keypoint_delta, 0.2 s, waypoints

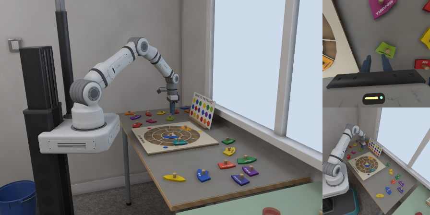R 62 514 1773, 0 100 -1, -23 1 97, 30. Base. Camera 575, -1 26 97, 100 2 0

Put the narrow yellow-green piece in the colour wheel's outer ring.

R491503528501501498497500506
